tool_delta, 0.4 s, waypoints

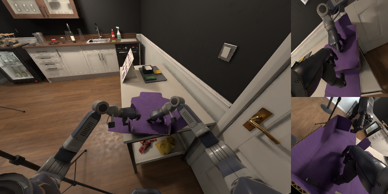R 70 591 407, 0 100 0, -100 0 7, 32, tips 16 14 108, 16 79 109, 6 44 74, -10 41 66, -21 39 59. L -82 535 378, 16 99 6, -91 17 -37, 32, tips 16 -14 108, 16 -79 109, 6 -43 74, -10 -40 66, -21 -39 59. Base. Head 3 40. Camera 592, 0 64 76, 100 0 0

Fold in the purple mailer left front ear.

R500499513500501500499t499502503i499503503m500500499r500500500l500500500 L536458512497503519499t499499499i500500500m500500499r500500499l500500500 B500500500 E499500
